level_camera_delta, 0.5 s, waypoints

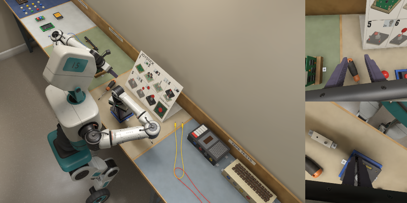R -143 1434 938, 0 100 1, -87 0 49, 7. L -210 1351 1236, 40 88 25, 68 -10 -73, 50. Base. Camera 1483, 4 80 60, 100 -5 0

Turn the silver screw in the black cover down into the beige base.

R500500500500624501493 L500500500 B500500500
